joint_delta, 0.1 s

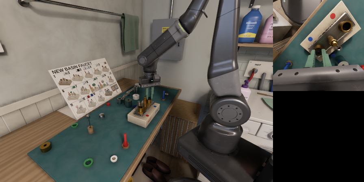R joints -28 22 109 0 49 41, 406 107 107, 0 0 -100, 24 97 0, 18. Torso joints 485. Base. Camera -89 521 441, 76 -50 -42, -55 -83 0

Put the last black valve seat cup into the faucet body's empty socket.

R501501500500499499494
